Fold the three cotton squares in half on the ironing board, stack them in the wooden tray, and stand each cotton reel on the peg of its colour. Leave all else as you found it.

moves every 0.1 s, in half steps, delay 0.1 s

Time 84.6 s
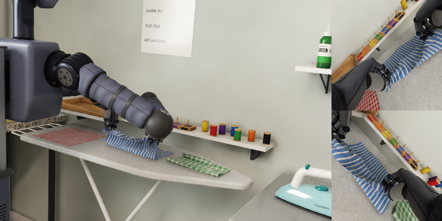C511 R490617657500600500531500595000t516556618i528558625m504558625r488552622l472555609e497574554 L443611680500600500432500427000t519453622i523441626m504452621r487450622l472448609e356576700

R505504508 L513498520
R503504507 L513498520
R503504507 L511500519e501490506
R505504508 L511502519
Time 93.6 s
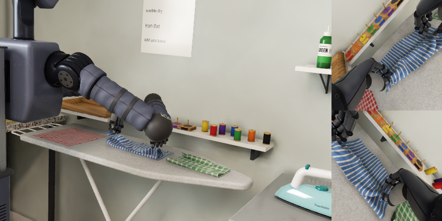C511 R494621662498600494530506595018t515530624i521563625m504563625r488564621l472566610e497578562 L447617685486598485433480428000t519453622i523441626m504452621r487450622l472448609e360575699

R501496503
R502496504t500495500i500505500m500504500r500504500l500505500
R502496504
R502498504t500495500i500505500m500504500r500505500l500505500
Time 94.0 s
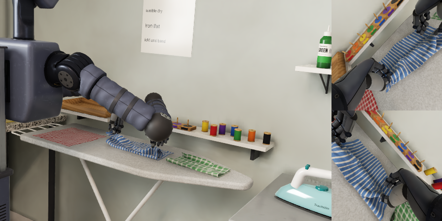C511 R494620662498600494530506595027t515526624i521568625m504568625r488568621l472571610e497578562 L447617685486598485433480428000t519453622i523441626m504452621r487450622l472448609e360575699

R502496504
R502496504t500495500i500504500m500505500r500505500l500505500
R504496505
R504494505t500495500i500504500m500505500r500504500l500504500
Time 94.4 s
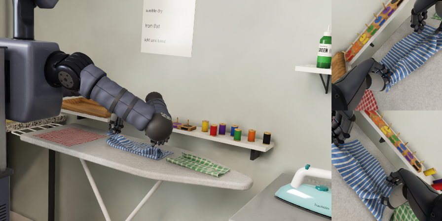C511 R494620663498600494530506595037t515521624i521573625m504573625r488574622l472576610e497578563 L447617685486598485433480428000t519453622i523441626m504452621r487450622l472448609e360575699

R504494505r500503500
R505496508t500495500i500505500m500505500r500505500l501504500
R505494508m500503500
R505494508t500495500i500505500m500504500r500505500l500505500
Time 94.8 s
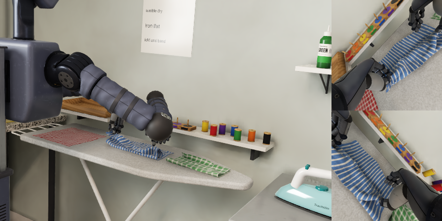C511 R496619665498600494530507595047t515516624i521578625m504578625r488579622l472580610e497578565 L447617685486598485433480428000t519453622i523441626m504452621r487450622l472448609e360575699

R505494508m500503500r500503500
R505494508t500496500i500505500m500505500r500504500l500504500
R505492508
R504494505m500502500
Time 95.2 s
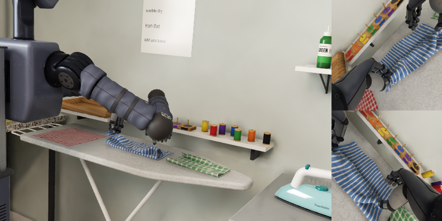C511 R497617666498600494530506595057t514511624i521583625m504583625r488583622l472586610e498578566 L447617685486598485433480428000t519453622i523441626m504452621r487450622l472448609e360575699

hold
hold
R499496497507500497500e495504490
R496492495512500496500
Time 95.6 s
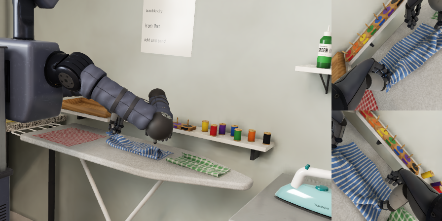C511 R497616667499600496530505595059t515510624i521584625m504584625r488584622l472586610e497579566 L447617685486598485433480428000t519453622i523441626m504452621r487450622l472448609e360575699

R494490491518500495500
R493490488522500493500
R492490487524500492500
R492490487524500492500
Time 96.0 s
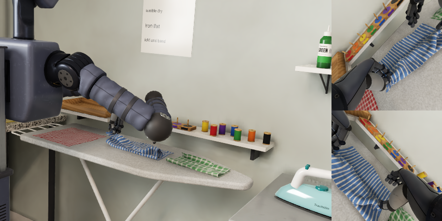C511 R496615666503600509530491595059t515510624i521584625m504584625r488584622l472586610e497577560 L447617685486598485433480428000t519453622i523441626m504452621r487450622l472448609e360575699

R493492488524500492500
R493492488526500493500
R492494487525500495500
R492494487523500494500
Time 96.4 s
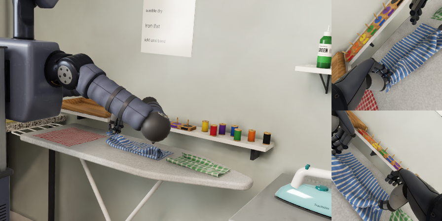C511 R495612664509596528529471591059t515510624i521585625m504584625r488584622l472586610e495575549 L447617685486598485433480428000t519453622i523441626m504452621r487450622l472448609e360575699

R492496490522500493500
R491498492519500493500e467532469
R492498495518500495500e455550473
R495500492515500495500e449554476
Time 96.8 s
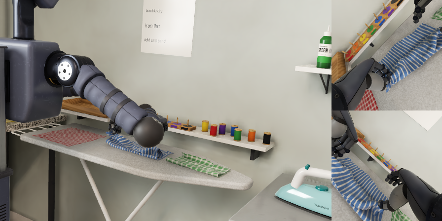C511 R493611662514589544527454585059t515510624i521585625m504584625r488584622l473586610e487580540 L447617685486598485433480428000t519453622i523441626m504452621r487450622l472448609e360575699

R497500491510500495500e453546481
R497500493509500497500e461536487
R498500496
R498502496503502499500
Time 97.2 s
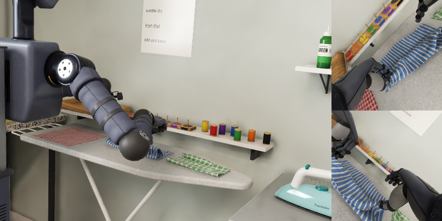C511 R492611661516585550526448581059t515510624i521585625m504584625r488584622l473586610e480587537 L447617685486598485433480428000t519453622i523441626m504452621r487450622l472448609e360575699

R498510496e479518496
R498522496e475522498
R498534499e472526499
R498542499e470528502
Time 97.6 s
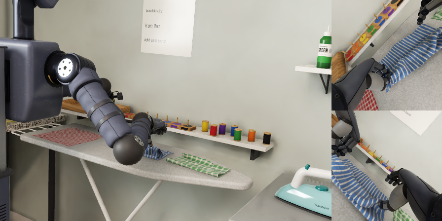C511 R492614660516585550526447581059t515510624i521585625m504584625r488584622l473586610e476591536 L447617685486598485433480428000t519453622i523441626m504452621r487450622l472448609e360575699

R498542499e471526500
R498536499e477520502
R500520500e487510501
R500506500e496504499
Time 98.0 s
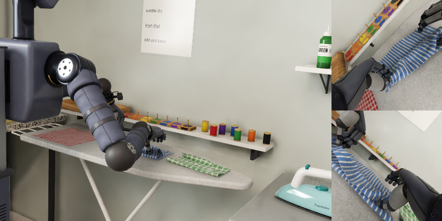C511 R492623660516585550526447581059t515510624i521585625m504584625r488584622l473586610e470596536 L447617685486598485433480428000t519453622i523441626m504452621r487450622l472448609e360575699

hold
hold
R502500504
R506500506
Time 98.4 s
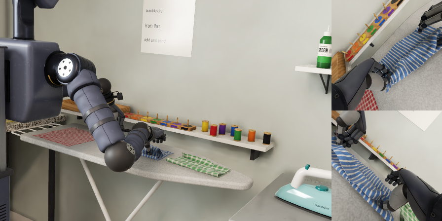C511 R492623660516585550526447581059t515510624i521585625m504584625r488584622l473586610e469597536 L447617685486598485433480428000t519453622i523441626m504452621r487450622l472448609e360575699

R508502510
R508502513
R508502513
R510500514
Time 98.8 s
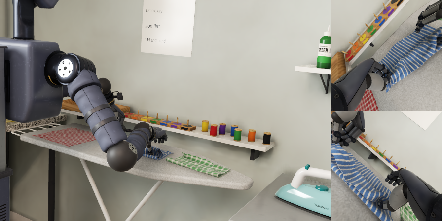C511 R494624662516585550526447581059t515510624i521585625m504584625r488584622l473586610e471597538 L447617685486598485433480428000t519453622i523441626m504452621r487450622l472448609e360575699

R510500514
R510498514
R512498515
R512496515
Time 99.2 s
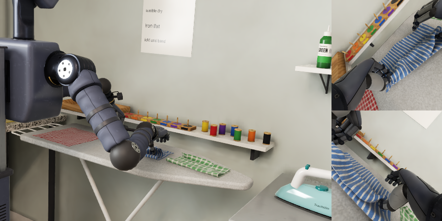C511 R496623665516585550526447581059t515510624i521585625m504584625r488584622l473586610e473597541 L447617685486598485433480428000t519453622i523441626m504452621r487450622l472448609e360575699

R510496514
R510494514
R508494513
R507494512
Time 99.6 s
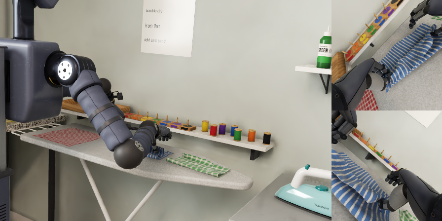C511 R499622669516585550526447581059t515510624i521585625m504584625r488584622l473586610e475597545 L447617685486598485433480428000t519453622i523441626m504452621r487450622l472448609e360575699

R506496509
R505496508
R502496504
R502498501
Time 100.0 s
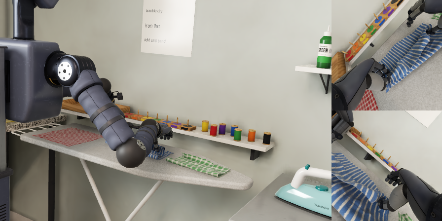C511 R500622671516585550526447581059t515510624i521585625m504584625r488584622l473586610e477597547 L447617685486598485433480428000t519453622i523441626m504452621r487450622l472448609e360575699

hold
hold
R502500504
R505500508
R507498512
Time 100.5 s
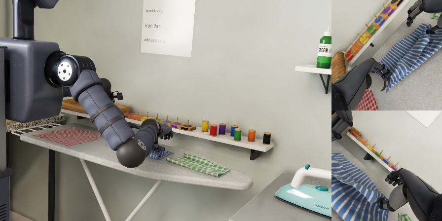C511 R500621671516585550526447581059t515510624i521585625m504584625r488584622l473586610e477597547 L447617685486598485433480428000t519453622i523441626m504452621r487450622l472448609e360575699

R508498513
R510500514
R511500517
R511500517
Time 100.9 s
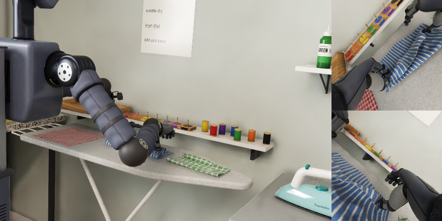C511 R502621674516585550526447581059t515510624i521585625m504584625r488584622l473586610e479596550 L447617685486598485433480428000t519453622i523441626m504452621r487450622l472448609e360575699

R511498517
R512500518
R511500517
R511502517
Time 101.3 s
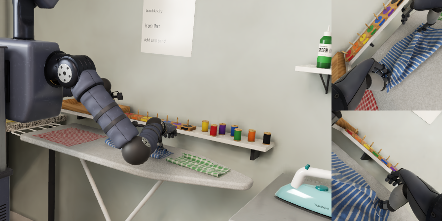C511 R505621677516585550526447581059t515510624i521585625m504584625r488584622l473586610e481596554 L447617685486598485433480428000t519453622i523441626m504452621r487450622l472448609e360575699

R511502517
R509502515
R508502513
R508502510
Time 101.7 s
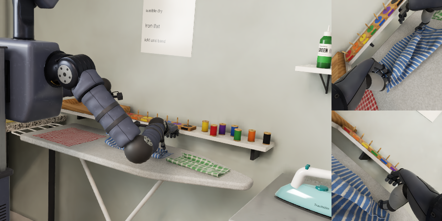C511 R507622681516585550526447581059t515510624i521585625m504584625r488584622l473586610e482596559 L447617685486598485433480428000t519453622i523441626m504452621r487450622l472448609e360575699

R506502509
hold
hold
hold
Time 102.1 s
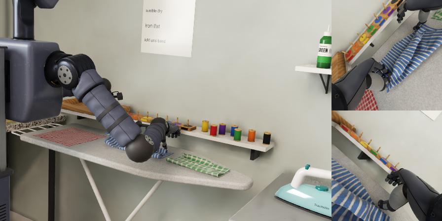C511 R509622683516585550526447581059t515510624i521585625m504584625r488584622l473586610e483596560 L447617685486598485433480428000t519453622i523441626m504452621r487450622l472448609e360575699

hold
L510512514
L520524528t502468480e509496497
L518520524t501477487i497520492m501500500r500498500l500498500
L508508513t498496498i497509497m500494502r500494500l500494500
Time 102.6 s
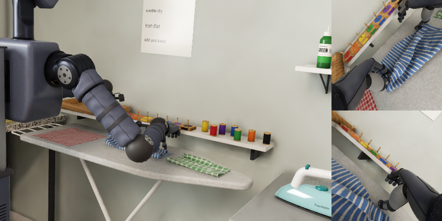C511 R509622683516585550526447581059t515510624i521585625m504584625r488584622l473586610e483596560 L450620689486598485434479428000t519453622i523441626m504452622r487450622l472448609e361574698

L504502505500500500500t496511502i498500499m500490503r500492500l501493500
L502500504t496513503i498500499m500489504r500493500l500493500
L502500504t496517503i499497499m500488503r500493500l500493500
L502500504t499509501m500494501
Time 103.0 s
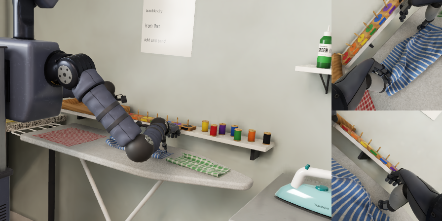C511 R508622683516585550526447581059t515510624i521585625m504584625r488584622l473586610e483596560 L451620690486598485433479428007t515463624i521441625m504441625r487441622l473439609e362574698

L503500507t500505500i500495500m500496500r500495500l500495500
L503498507t501502500
L502498504501500498500t500503500i500496501m500497500r500496500l500496500
L502498504t500504500i500496500m500497500r500496500l500496500
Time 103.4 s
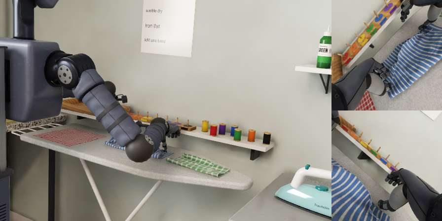C511 R509622683516585550526447581059t515510624i521585625m504584625r488584622l473586610e483596560 L451620691486598485434479428019t515470624i521436625m504436625r487436622l472434609e362574698

L504498505501500498500t500504500i500496500m500496500r500496500l500496500
L504498505502500497500
L502498504504500498500t500503500i500496500m500496500r500497500l500497500
L501498506504500498500t500503500r500497500l500497500
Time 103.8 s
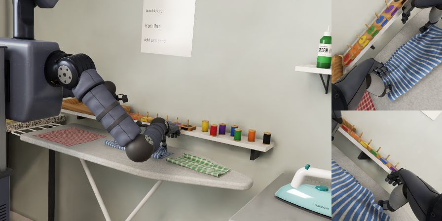C511 R509622683516585550526447581059t515510624i521585625m504584625r488584622l473586610e483596560 L452620692488598487433482428028t515475624i521432625m504431626r487431622l472429609e362574698

L502496504504500498500t500504500i500496500m500496500r500496500l500496500
L502496504505500496500t500504500r500497500l500497500
L502494504503500495500t500505500i500496500m500496500r500496500l500496500
L501494506503500495500
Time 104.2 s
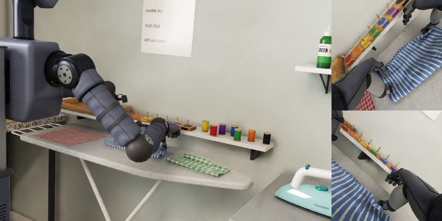C511 R509622683516585550526447581059t515510624i521585625m504584625r488584622l473586610e483596560 L453619693490599490433485427036t515478624i521427625m504427626r487427622l472425609e362574698

L501494506505500496500t500504500i500496500m500496500r500496500l500496500
L502494504505500496500i500497500r500497500l500497500
L502494504506500494500t500504500i500496500m500496500r500496500l500496500
L502494504506500494500r500497500l500497500
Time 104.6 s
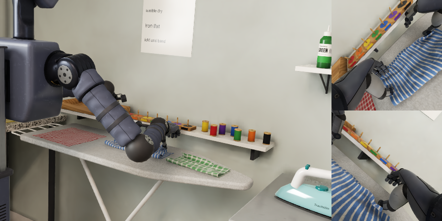C511 R509622683516585550526447581059t515510624i521585625m504584625r488584622l473586610e483596560 L453618694493599493432490427045t514483624i521423625m504423626r487423622l472421609e361574699

L501492506506500494500t501504500i500496500m500496500r500496500l500496500
L502492504506500494500t501503500r500497500
L502492504506500494500t500505500i500496500m500496500r500496500l500496500
L501492503506500494500r500497500
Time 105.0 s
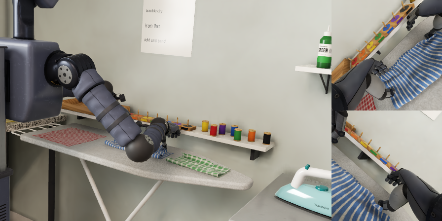C511 R509622683516585550526447581059t515510624i521585625m504584625r488584622l473586610e483596560 L454617696497600497432496427054t515487624i521419625m504419626r487418622l472416609e360574699

hold
L500498500
hold
hold
R498484499 L494488498
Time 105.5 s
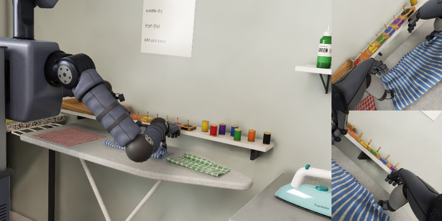C511 R509622683516585550526447581059t515510624i521585625m504584625r488584622l473586610e483596560 L454615696500600500432500427060t515491624i521416625m504416626r487415622l472413609e359574699

R497468498e507494497 L488476497
R495458497e509490497 L484468499
R493456496e510488495 L481464500
R494454494e512486493 L479464499
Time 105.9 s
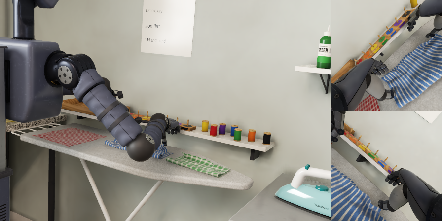C511 R508617682516585550526447581059t515510624i521585625m504584625r488584622l473586610e484595559 L452611696500600500432500427060t515491624i521416625m504416626r487415622l472413609e358572701

R493456493e512486493 L478468497
R491462492e510488492 L474474500
R489470491i500499500m500499500r500499500e505490492 L471480500t500499500m500501500r500501500l500501500
R485478490500498500500e503494492 L466488502
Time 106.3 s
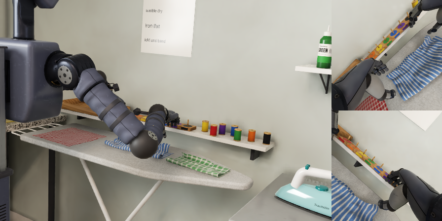C511 R506607681516585550526447581059t515510624i521585625m504584625r488584622l473586610e486592558 L447604696500600500432500427060t515491624i521416625m504416626r487415622l472413609e354570703

R478484490497498501500t501502500l500499500 L461492501i500501500l500501500e465494513
R469488492494498501500t500501500i500499500m500499500 L455496504500502500500t501494500i500503500m500501500r500501500e458496513
R461486494493498503500t500501500r500498500l500498500 L451496506t500499500i500501500r500502500l500501500e451498513
R450486496492496502500t500506500i500497500m500498500 L445498507501502498500t500495500i500503500m500502500l500501500
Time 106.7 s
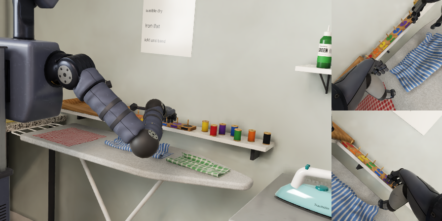C511 R502603679515586549526449582057t515511624i521584625m504583625r488584622l473585610e487591556 L439602696500600500432500427057t515489624i521417625m504417626r487416622l472415609e347569706

R442488498489496502500t500502500m500498500r500498500 L441496510501502498500t500499500i500501500m500501500r500502500l500502500
R435488498486496503500t500506500i500496500l500499499 L436496511501504498500t500495500i500503500m500502500
R429488499486494503500t500500501i500498500m500498500r500498500 L433496511501504498500t500501500i500501500m500501500r500502500l500502500
R422490502485492505500t500499500l500499500 L430498512503504499500t500501500m500502500r500501500
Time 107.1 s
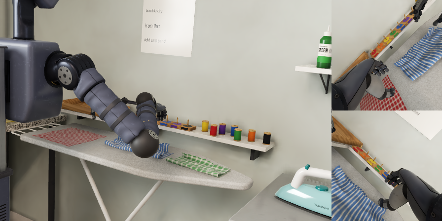C511 R487601678512590541524457587050t515516624i521580625m504581625r488581622l473583609e487592561 L424601699502600502430502429050t515484624i521420625m504419626r487419622l472417609e329569708

R417490503482492505500t500499500m500499500r500498500l500498500e495516552 L429498514502504501500t500501500m500501500r500502500l500502500
R414490504482494505500i500499500m500499500e489520562 L429498514500504500500i500501500m500502500l500501500
R412492503483494504500i499500500r500498500l500498500e486520565 L429498514501504498500i500501500m500501500r500502500l500501500
R414494504483492504500t500506500i500497500m500498500e484520568 L429498514501504498500t500494500i500503500m500502500l500501500
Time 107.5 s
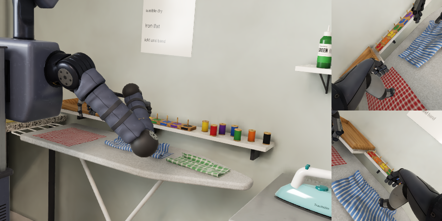C511 R471599678507595531521468592050t515514624i521579625m504580625r488579622l473581609e486595571 L411601701502600503428504431050t515486624i521420625m504420626r487421622l472419609e316568708

R413494505485492505500t500502500m500497500r500498500l500498500e489510572 L432498513501504498500t500498500m500503500r500502500l500502500
R416496505488494504500t501507499i500496500e488504571 L436500511t500493499i500504500m500503499
R423498505489494502500t500499500i500501500m500499500e488500566 L439500510t500501500i500501500m500501500
R427500505490494501500t500499500i500501500m500499500e491494561 L444500509t500501500
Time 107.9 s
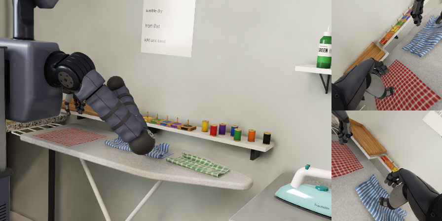C511 R452598678504598521517479596043t515519624i521576625m504577625r488577622l473579609e483598586 L396600704504600504426505433043t515481624i521424625m504423625r487423622l472421609e297564704

R430500505492496502500i500501500e495486556 L449502509
R433504504493496503500i500499500e495486552 L451506509
R437508505494496501500e496484550 L454508508
R439514506494496501500e501478550 L455512507
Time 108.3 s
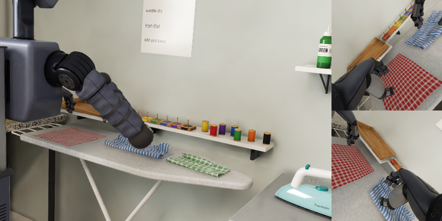C511 R435599679502599514513486598043t515518624i521577625m504576625r488577622l473579609e481595601 L383601706504600503426505433044t515482624i521424625m504423626r487423622l472421609e281558697

R439516506494494501500e502472549 L457514508
R441518507494496501500e500472548 L460516507
R443520506494496501500e496470547 L462518507
R446522506494496501500e496472547 L463520505
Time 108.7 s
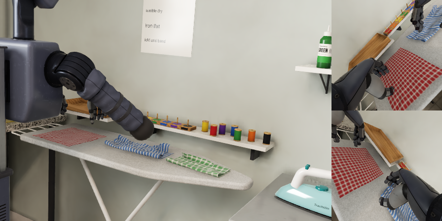C511 R423602681501599511511489599043t515518624i521576625m504576625r488577622l473579609e481590609 L375604708504600503426505433044t515482624i521424625m504423626r487423622l472421609e273554692

R448522507496496502500e487482542 L465522506
R448522507e480488537 L470520506
R451522506497498501500e483486537 L471520505
R456524505497496501500e484484535 L473520504
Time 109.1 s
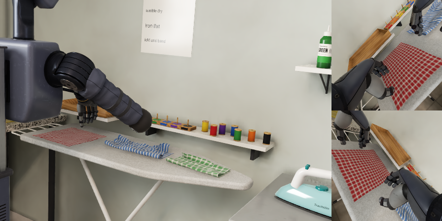C511 R411607682500600508508492599043t515518624i521576625m504576625r488577622l473579609e478586619 L367608709504600503426505433044t515482624i521424625m504423626r487423622l472421609e267550686

R460522507497496501500e484486532 L476520504
R462520507e480492527 L479516503
R465520506500498500500e481490526 L480516501
R469518504500498500500e485484526 L482514502
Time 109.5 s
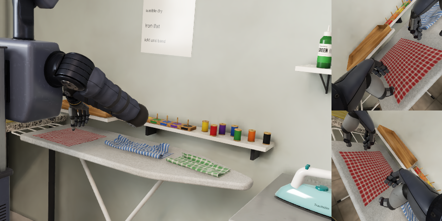C511 R402612683500600506506494600043t515518624i521576625m504576625r488577622l473579609e474583626 L362613710504600503426505433044t515482624i521424625m504423626r487423622l472421609e263547682

R475514503e491480525 L486512503
R484508502e495486516 L492508502
hold
hold
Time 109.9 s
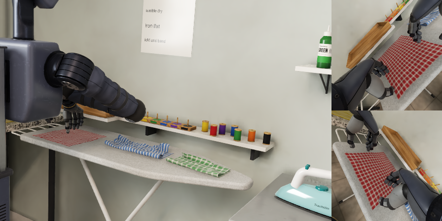C511 R396615684500600506505494600043t515518624i521576625m504576625r488577622l473579609e472579631 L358615711504600503426505433044t515482624i521424625m504423626r487423622l472421609e262546681

hold
hold
hold
L503498499
hold
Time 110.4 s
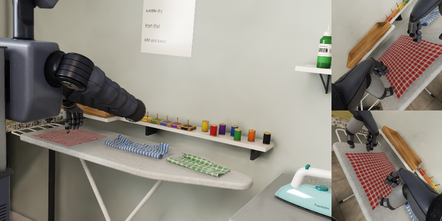C511 R396615684500600506505494600043t515518624i521576625m504576625r488577622l473579609e472579631 L358615711504600503426505433044t515482624i521424625m504423626r487423622l472421609e262546681

hold
hold
R500508500 L500508500
R500516500 L500514500
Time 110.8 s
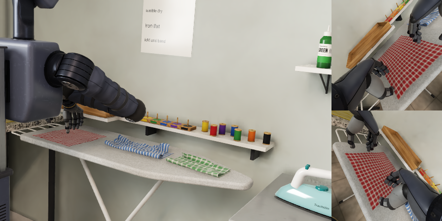C511 R396616684500600506505494600043t515518624i521576625m504576625r488577622l473579609e472579631 L359616710504600503426505433044t515482624i521424625m504423626r487423622l472421609e262546681

R502520501 L500520500
R502522501 L500524500
R500526500 L500526500
R500528500 L500528500
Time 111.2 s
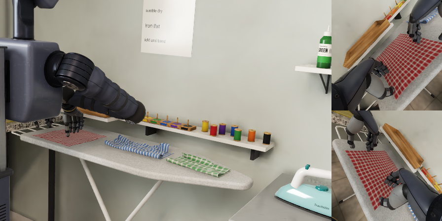C511 R397620684500600506505494600043t515518624i521576625m504576625r488577622l473579609e472581630 L359620711504600503426505433044t515482624i521424625m504423626r487423622l472421609e262548681

R500528500 L500528500
R500528500 L500528500
R500528500 L500526500
R500526500 L501526498
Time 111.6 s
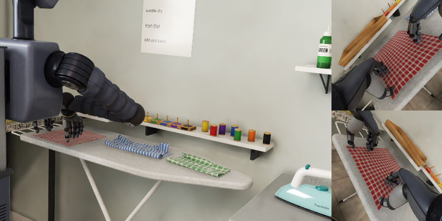C511 R397627685500600506505494600043t515518624i521576625m504576625r488577622l473579609e472583629 L359626711504600503426505433044t515482624i521424625m504423626r487423622l472421609e264550682

R500520500500498500500 L501522498
R500516500 L500516500
R501510498 L500508500
hold
